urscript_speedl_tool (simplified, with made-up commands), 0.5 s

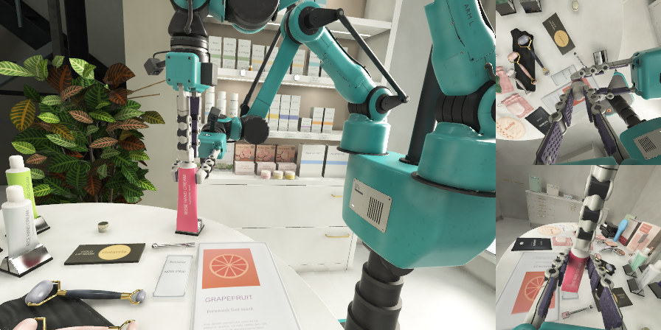R -106 143 481, -11 26 -96, -99 0 11, 34. L -106 93 470, 0 100 0, 17 0 99, 20. Camera 320, 2 24 97, 100 -7 0

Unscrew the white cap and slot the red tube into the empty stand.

right: speedl(in_tool([0.000, 0.000, 0.000, 0.00, 0.00, 0.00]), a=5)
right: rq_move(196)
left: speedl(in_tool([0.001, 0.001, -0.024, 0.00, 0.00, -0.01]), a=5)
left: rq_move(254)
